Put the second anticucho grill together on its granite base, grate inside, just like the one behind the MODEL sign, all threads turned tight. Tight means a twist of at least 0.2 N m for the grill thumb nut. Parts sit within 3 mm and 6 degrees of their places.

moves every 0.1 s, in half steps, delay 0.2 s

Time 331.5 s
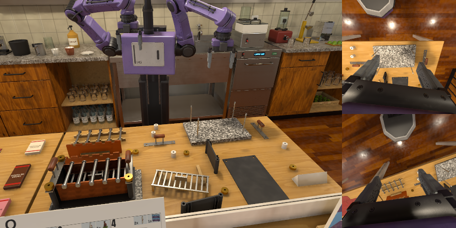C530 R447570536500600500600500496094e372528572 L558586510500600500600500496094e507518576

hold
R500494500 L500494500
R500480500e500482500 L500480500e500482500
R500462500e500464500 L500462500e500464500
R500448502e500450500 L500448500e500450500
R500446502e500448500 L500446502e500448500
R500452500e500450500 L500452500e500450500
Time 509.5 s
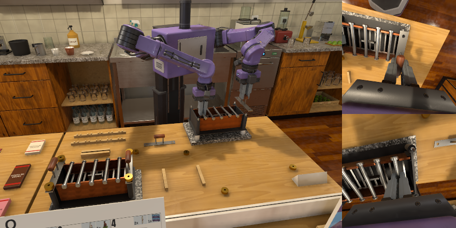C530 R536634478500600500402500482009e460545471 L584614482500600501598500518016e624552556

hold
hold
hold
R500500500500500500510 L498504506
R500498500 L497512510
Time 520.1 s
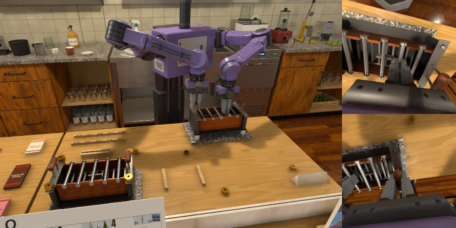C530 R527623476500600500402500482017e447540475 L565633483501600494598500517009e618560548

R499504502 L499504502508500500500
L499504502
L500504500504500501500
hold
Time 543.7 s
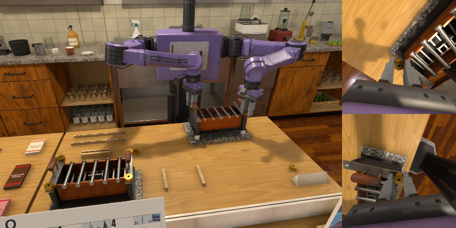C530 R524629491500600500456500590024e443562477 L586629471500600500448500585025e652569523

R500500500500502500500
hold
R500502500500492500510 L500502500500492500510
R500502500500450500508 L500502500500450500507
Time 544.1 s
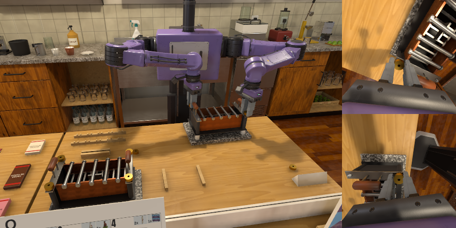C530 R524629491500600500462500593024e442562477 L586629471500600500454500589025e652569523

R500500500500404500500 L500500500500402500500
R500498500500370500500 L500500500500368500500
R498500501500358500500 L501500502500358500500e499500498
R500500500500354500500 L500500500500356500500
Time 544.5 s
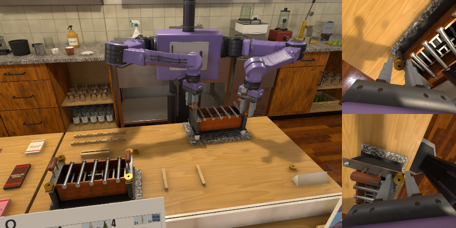C530 R524629491500600500424500565032e443559477 L586629471500600500418500558032e651568523

R500500500500354500500 L500500500500354500500
R500500500500354500500 L500500500500354500500
R499500498500356500500 L500500500500354500500
R500500500500356500500 L500498500500356500500
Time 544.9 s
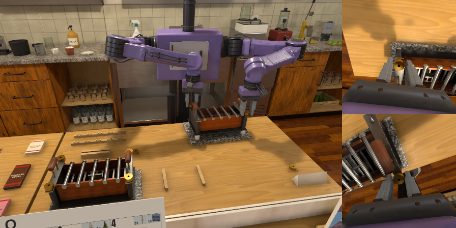C530 R524629491500600500400500493032e444554478 L586629471500600500401500483032e651568523

R498500501500356500500 L500498500500356500500e500496500
R500500500499354498500 L500500500500354500500
R500500500500354500500 L500502500500354500500
R500498500500354500500 L500500500500354500500
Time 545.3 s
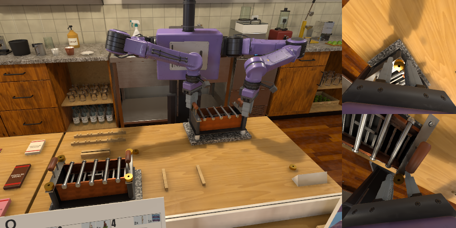C530 R524629491500600500443500418032e445550479 L586629471500600500451500413032e651566523

R500498500500354500500 L498500501500356500500e499498498
R500500500500354500500 L498500501500356500500
R498500501500356500500 L500500500500354500500
R500500500500356500500 L500500500500354500500
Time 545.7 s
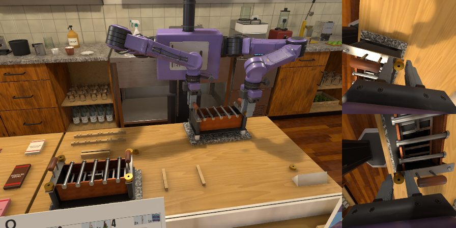C530 R524629491500600500529500404032e446546480 L586629471500600500538500408032e651565523

R500500500500354500500 L500498500500354500500
R500500500500354500500 L501500502500356500500
R500500500500354500500 L500500500500354500500e500496500
R500500500500356500500 L500500500500354500500
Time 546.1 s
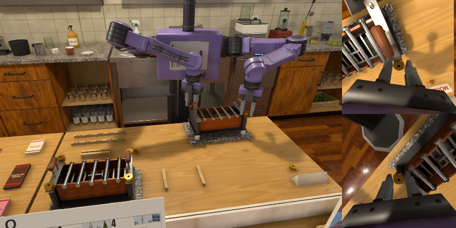C530 R524629491500600500597500474032e447542481 L586629471500600500599500483032e651563523

R500500500500356500500 L500500500500354500500
R500500500500354500500 L500498500498356501500
R500500500500362500500 L500500500498364501500e501496502
R498500501501404502500 L498500501500404500500
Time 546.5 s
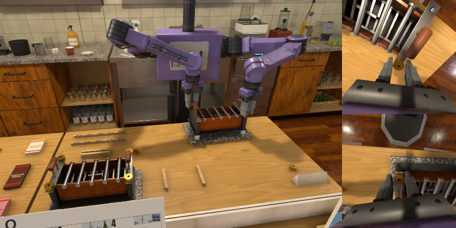C530 R524629491501600500581499559032e448540482 L586629471500600500575500567032e651562523

hold
R500500500500486500500 L500500500500486500500
hold
hold
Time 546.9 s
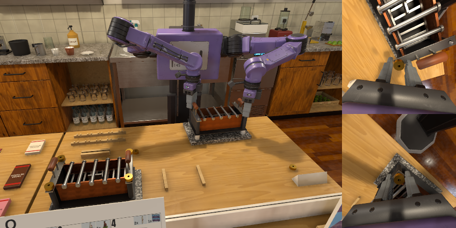C530 R524629491500600500549500587032e448539482 L586629471500600500541500591032e651562523

hold
hold
R500500500500550500489 L500500500500550500488
R500500500500600500500 L500500500500600500500
R500500500500636500500 L500500500500636500500
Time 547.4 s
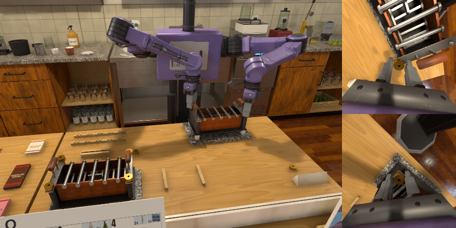C530 R524629491501600500549500587032e448539482 L586629471500600500541500591032e651562523

R498500501500644500500 L501500502500644500500
R500500500500644500500 L501500502502644499500e502512501
R500498500500644500500 L501500502502644499500
R498498501501646502500 L501500502502646499500
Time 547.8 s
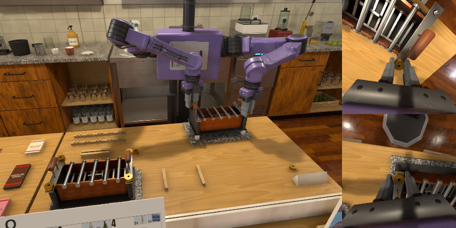C530 R524629491500600500597500524031e447541481 L586629471500600499594500534024e651563523

R498498501500646500500 L501500502500646500500
R501498502500646500500 L501500502500646500500
R500498500500646500500 L501500502500646500500e502514501
R500498500500646500500 L501500502499646498500
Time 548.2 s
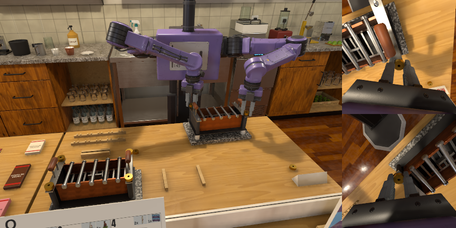C530 R524629491500600500586500449025e447543481 L586629471500600500590500457024e651564523

R500498500500646500500 L500500500499646498500
R500498500500646500500 L500500500500644500500
R502498499500644500500 L500498500500644500500
R502498499500644500500 L500498500500646500500
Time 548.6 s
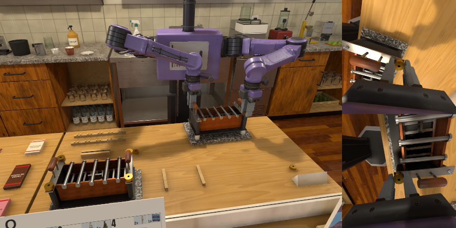C530 R524629491500600500513500401025e446546480 L586629471500600500523500403024e651566523

R502498499500646500500 L500498500500646500500e500510500
R502498499499646498500 L500498500500646500500
R501498498499646498500 L500498500500646500500
R499498498500646500500 L501498502500646500500
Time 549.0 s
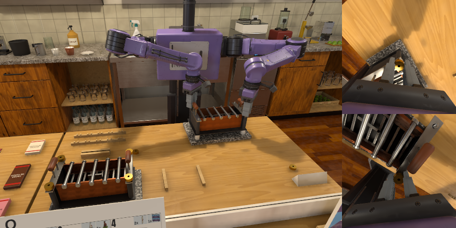C530 R524629491500600500431500427025e445550479 L586629471500600500438500421023e651566523

R499498498500646500500 L501498502500644500500
R499498498500646500500 L501498502500644500500e502510501
R499498498498646501500 L501498502499646498500
R499498498498646501500 L501498502499646498500
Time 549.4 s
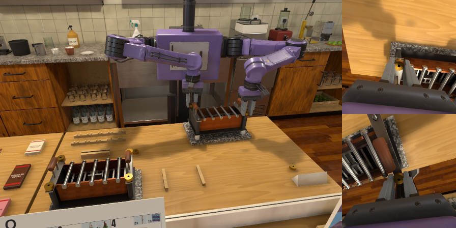C530 R524629492500600501400500509025e443555478 L586630471500600500400500499023e651567523

R499498498500636500500 L501498502499638498500
R498498499500596500500 L501498502502596499500
hold
L500498500500514500500
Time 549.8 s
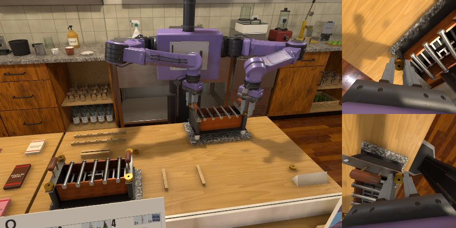C530 R524629491500600500451500587025e442561477 L586630471500600500443500582023e652569523

hold
hold
R498498499500450500510 L500498500500450500510
R498498499500400500507 L500498500500400500508
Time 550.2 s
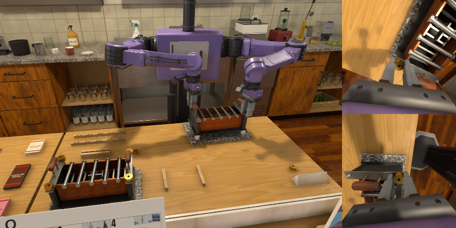C530 R524629491501600500462500593025e442561477 L586630471500600500454500589023e651569523

R498498501500364500500 L500498500500364500500e500498500
R501500502500356500500 L501498502500356500500
R500500500498354501500 L501498502500354500500
R500500500498354501500 L500500500500354500500
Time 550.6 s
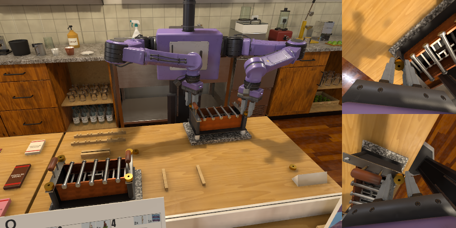C530 R524629491501600500418500557032e443557477 L586629471500600500413500549032e651568523

R500500500500354500500 L500500500500354500500
R500500500500356500500 L500500500500354500500e499500498
R500498500500356500500 L500500500500354500500
R498500501500356500500 L500500500500356500500
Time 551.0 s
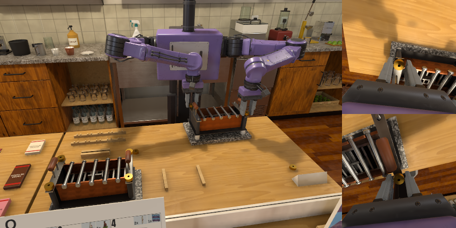C530 R524629491500600500404500471032e444552478 L586629471500600500408500462031e651567523

R500498500500354500500 L500500500500356500500
R500500500500354500500 L500498500500356500500
R500498500500354500500 L500500500500354500500
R500500500500354500500 L500500500500354500500e497496497
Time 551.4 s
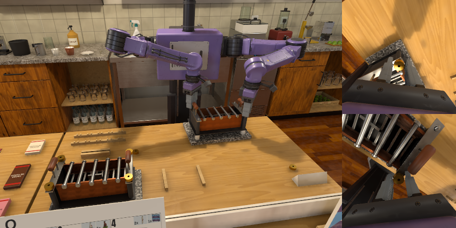C530 R524629491500600500453500412032e445548479 L586629471500600500462499408031e651566523

R500500500500354500500 L498500501500354500500
R500500500500356500500 L500500500500354500500
R500498500500356500500 L500498500500354500500
R498500501500356500500 L500498500500354500500e500492500
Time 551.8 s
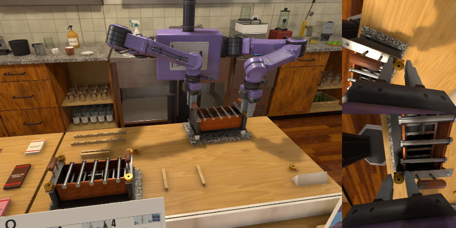C530 R524629491500600500540500408032e446545480 L586629471500600500548500412031e651565523

R498500501500354500500 L500500500500356500500
R500500500500354500500 L500500500500356500500
R501500502500354500500 L500500500498356501500e501496502
R500500500500354500500 L500498500498354501500
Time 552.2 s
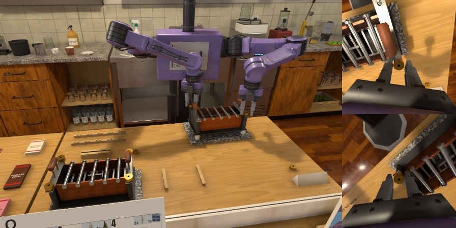C530 R524629491501600500599499485032e447542481 L586629471500600500600500494031e651563523

R500498500501354502500 L501500502498354501500
R500498500501364502500 L500500500500362500500
R500500500500406500500 L498500501500404500500
R500500500500452500500
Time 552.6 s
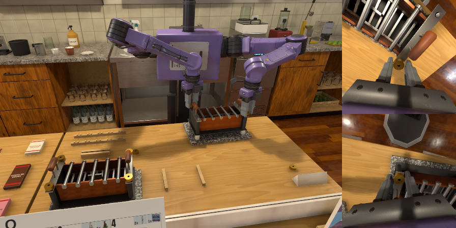C530 R524629491501600500581499559032e448540482 L586629471500600500575500567031e651562523

hold
hold
hold
R500500500500550500489 L500500500500550500489e502510501
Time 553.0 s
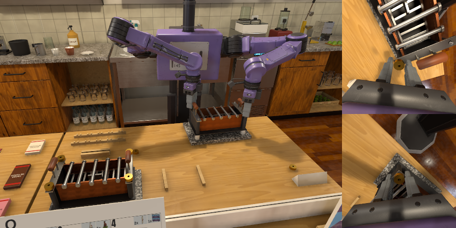C530 R524629491500600500549500587032e448539482 L586629471500600500541500591031e651561523

R500500500500600500500 L500500500500600500500
R500500500500636500500 L500500500500634500500
R500500500500644500500 L500500500500644500500
R500500500500646500500 L500500500502646499500e502514499
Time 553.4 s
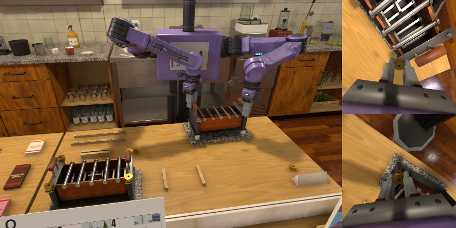C530 R524629491500600500570500572025e448540482 L586629471500600500563500578024e651562523

R500500500500646500500 L500500500502646499500
R500500500500646500500 L500500500502644499500
R500500500500646500500 L500500500500644500500
R500500500500646500500 L500500500500646500500
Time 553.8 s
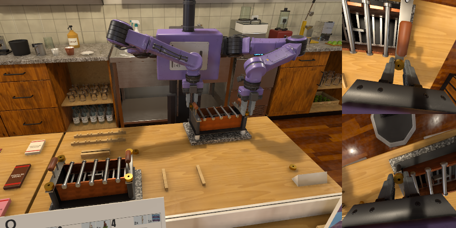C530 R524629491500600500598500480025e447542481 L586629471500600500599500489024e651564523

R500500500500644500500 L500500500500646500500
R500500500500644500500 L500500500500646500500e502512501
R500500500500646500500 L500500500500646500500
R500500500500646500500 L500500500500646500500
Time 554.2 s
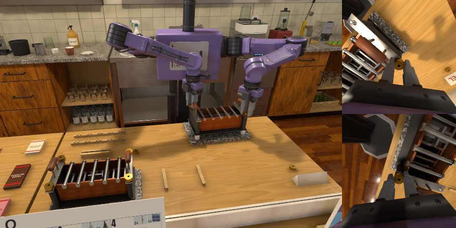C530 R524629491500600500546500411025e446545480 L586629471500600500554500416024e651565523

R500500500500646500500 L500500500500644500500
R500500500500646500500 L500500500500644500500
R500500500500646500500 L500500500500646500500
R500500500500646500500 L500498500500646500500e500508500
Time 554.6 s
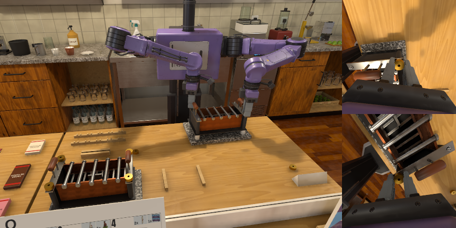C530 R524629491500600500459500409025e445548479 L586629471500600500468500405024e651566523

R500500500500644500500 L500498500500646500500
R500500500500644500500 L500498500500646500500
R500500500500646500500 L500498500500646500500
R500500500500646500500 L500498500500646500500e502512499
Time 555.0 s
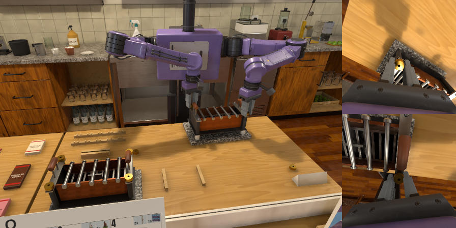C530 R524629491500600500403500475025e444553478 L586629471500600500406500466023e651567523

R500500500500646500500 L500498500500644500500
R500500500500644500500 L500498500500644500500
R500500500500638500500 L500498500500636500500
R500498500500596500500 L500498500500596500500
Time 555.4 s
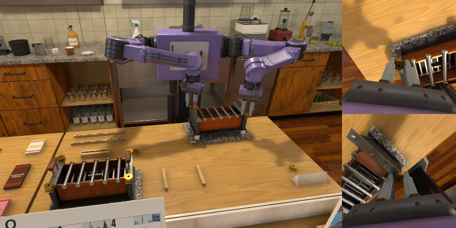C530 R524629491500600500414500551025e443557477 L586630471500600500410500543023e651569523

R500498500499548498500 L500498500500548500500
hold
hold
R500498500500500500500
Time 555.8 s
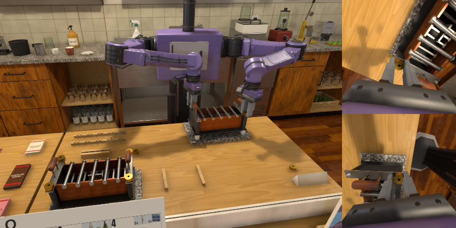C530 R524629491500600500461500592025e443561477 L586630471500600500452500588023e652569523

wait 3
L500496500
hold
hold
R500498500500450500510 L500496500500452500510
R500498500500400500507 L500496500500402500508
R498500501500364500500 L500496500500366500500e499500498
R498500501500358500500 L501500502500356500500
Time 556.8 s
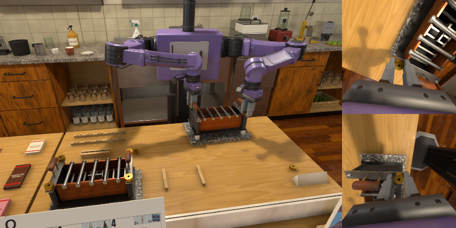C530 R524629491500600500448500586035e443559477 L586629471500600500441500580034e652568523

R498500501500356500500 L500500500500354500500
R500500500500354500500 L500500500500354500500
R500500500500354500500 L500500500500354500500
R500500500500354500500 L501500502500354500500
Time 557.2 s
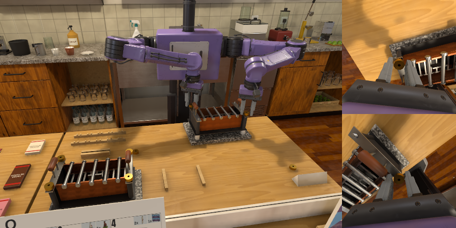C530 R524629491500600500401500515032e444554478 L586629471500600500400500505031e652568523

R500500500500356500500 L500500500500356500500
R500500500500356500500 L498500501500356500500e499496498
R500498500500356500500 L500500500500356500500
R500498500500354500500 L500500500500354500500
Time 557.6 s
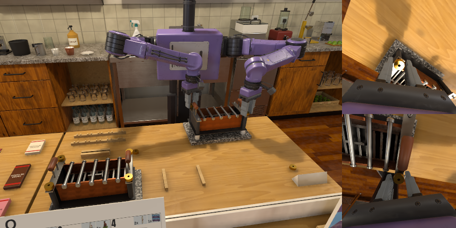C530 R524629491500600500426500432032e445549479 L586629471499600500433499425031e651566523

R500500500500354500500 L500500500500354500500
R500500500500354500500 L498500501500354500500e499496498
R500500500500354500500 L498500501500354500500
R500500500500354500500 L500500500500356500500
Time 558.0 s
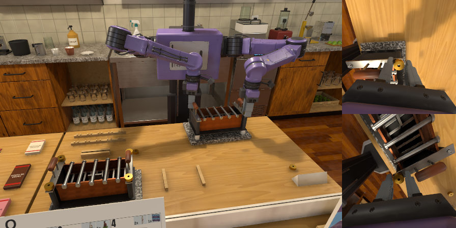C530 R524629491500600500507500400032e446545480 L586629471500600499517499401031e651565523

R500498500500356500500 L500498500500356500500
R498500501500356500500 L500498500501354502500
R498500501500354500500 L500498500501354502500e501494502
R498500501500354500500 L500500500500354500500
